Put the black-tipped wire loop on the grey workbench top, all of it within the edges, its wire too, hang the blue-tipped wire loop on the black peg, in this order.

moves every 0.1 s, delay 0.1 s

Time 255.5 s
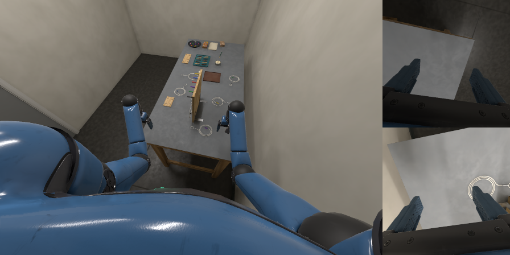C558 R554680358500600500402500521094e553640281 L419680369500600500402500521094e438644295

hold
L502499500502500500500
L504498500504499500500
L508496501507498500500
L512494501511497500500
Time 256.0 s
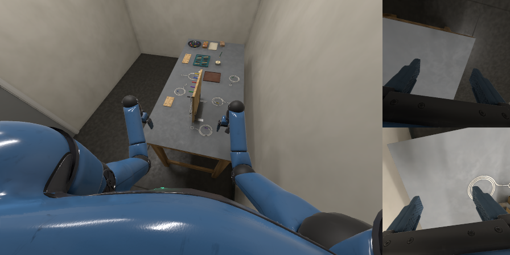C558 R554680358500600500402500521094e554640281 L421679369500600506402499519094e440645292

L514493502514496501500
L516492502516496501460
L517492502517496500460
L517492502517495500460
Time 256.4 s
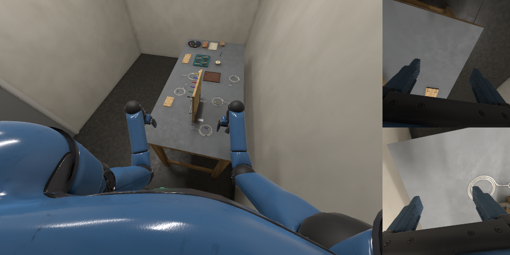C558 R554680358500600500402500521094e553640281 L428675370498596529401494512094e444649280

L515491503517495500500
L514491503517496501460
L513492502517496501460
L513492502517496501469
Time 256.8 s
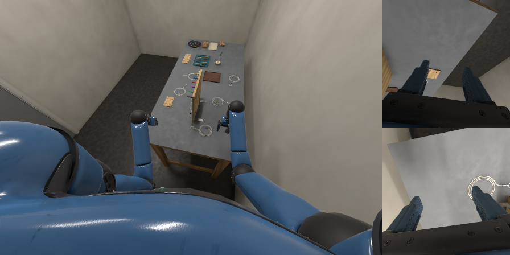C558 R554680358500600500402500521094e553640281 L435672371494585552400491503048e447651266

L511491502517496501500
L510492502517495501500
L509493502517495500500
L508492502517496501500
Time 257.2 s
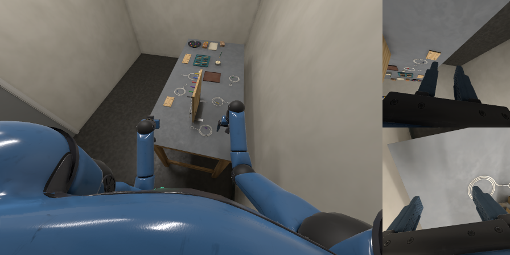C558 R554680358500600500402500521094e553640281 L439668372489569572401490493031e448651254

L507492502515496501500
L506494501513497501500
L504496500511498501500
L503497500508498500500
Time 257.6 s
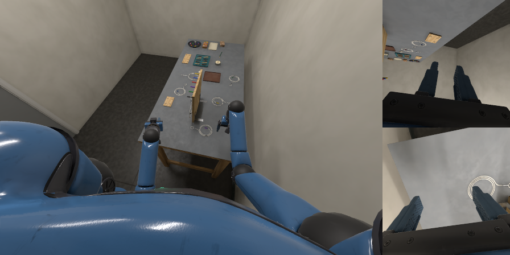C558 R554680358500600500402500521094e553640281 L442665373484552584401491486031e447650245

L502498500504499500500
hold
hold
hold
B502504500
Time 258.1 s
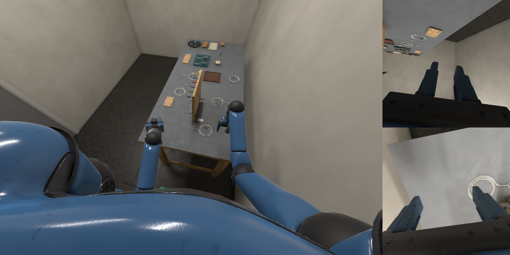C558 R554680358500600500402500521094e553640281 L442665373483549585401491485031e446650244

B507516500
B513530500
B519540500
B521546501
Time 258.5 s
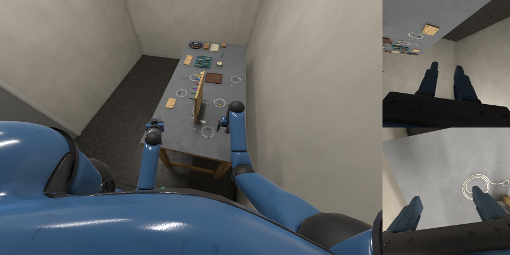C557 R553680359499600500402499521094e552640283 L442664373483549585402491485031e444650246

B521546501
B518540500
B513528500
B506514500
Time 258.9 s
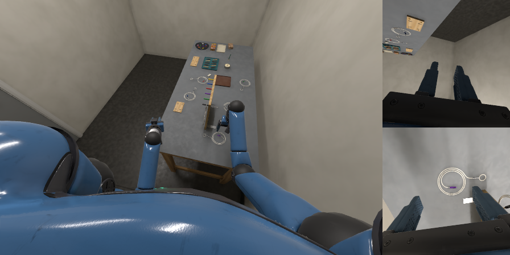C558 R555680358501600499402501521094e557640278 L443666372483550585401492485031e450650241

B501503499
B499501497
R502499498 B498504495
B498507493
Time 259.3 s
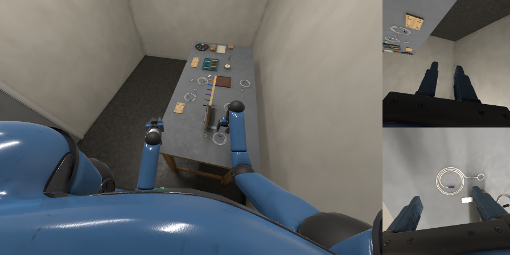C557 R553680359500600500402500521094e551640282 L442664373483549585401491485031e444650245

B497510490
B497513488
B496514485
B495515483
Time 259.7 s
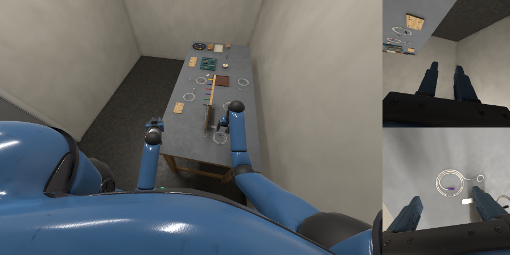C558 R555680358500600500402500521094e554640280 L443665373483550585401492485031e447650244

B494517481
B494520478
B494522476
B493524474
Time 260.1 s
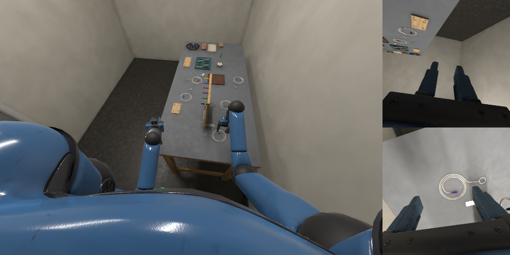C557 R554680359500600500402500521094e553640282 L442665373483549585401491485031e447650244

B492526472
B492529470
B492530468
B491532466
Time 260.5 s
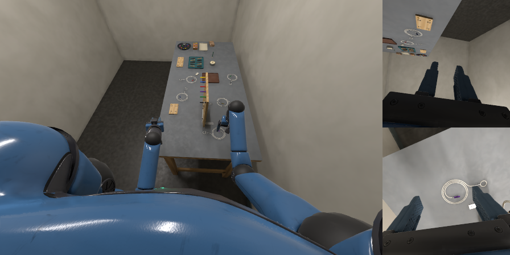C558 R554680358500600500402500521094e553640281 L442665373483549585401491485031e446650244

B490533464
B490535462
B490537460
B489539459
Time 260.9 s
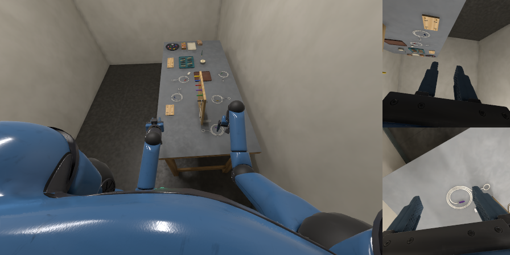C558 R554680358500600500402500521094e553640281 L442665373483549585401491485031e446650244

B489540457
B489542456
B488543454
B487545452
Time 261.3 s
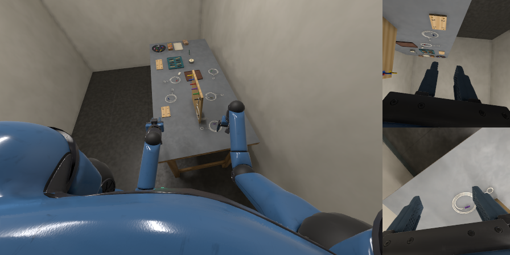C558 R554680358500600500402500521094e555640282 L442665373483549585401491485031e448650244

B488546451
B488547450
B487548449
B486549448
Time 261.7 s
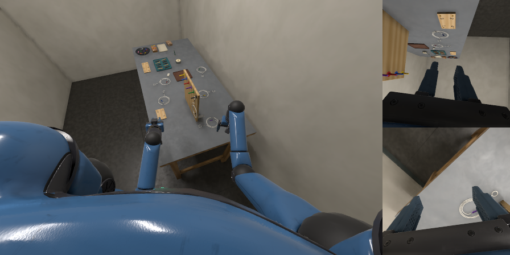C558 R554680358500600500402500521094e553640281 L442665373483549585401491485031e446650244

B487550447
B487550446
B486551445
B486552444
